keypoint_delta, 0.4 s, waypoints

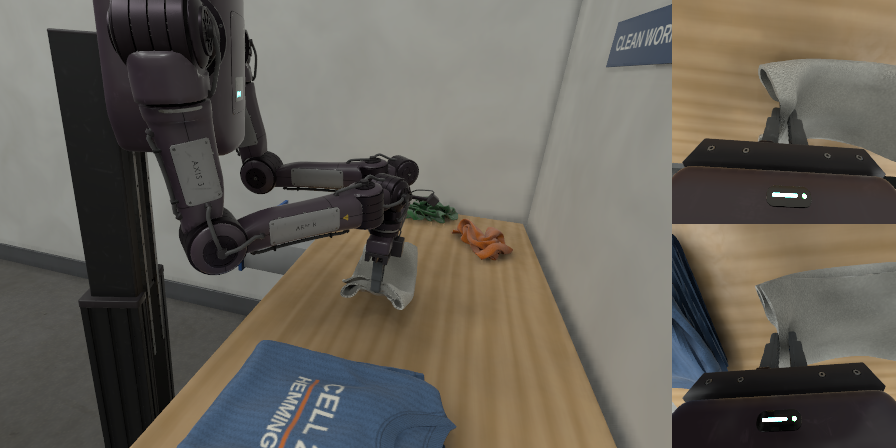R 118 435 789, -1 100 -2, 29 2 96, 13. L 177 435 989, 0 100 1, -28 1 -96, 11. Base. Camera 1372, 2 36 93, 100 -7 0

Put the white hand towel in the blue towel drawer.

R500500498502500504499500496 L500499497502501506499501498 B494521500
